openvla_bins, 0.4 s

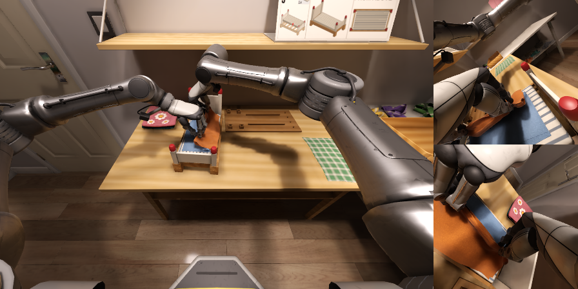R -57 -159 670, 27 45 85, -96 13 23, 0, tips 17 40 135, 26 53 135, 7 56 136, -12 51 132. L -70 -42 565, 26 65 71, -96 13 23, 0, tips 17 -40 135, 25 -53 135, 7 -52 136, -11 -51 131. Base. Head 0 45. Camera 1275, 0 -70 -71

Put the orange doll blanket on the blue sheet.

118 134 134 127 141 116 0 128 128 128 128 128 128 128 128 128 128 128 128 115 131 133 127 141 115 0 128 128 128 128 128 128 128 128 128 128 128 128 128 128 128 128 128
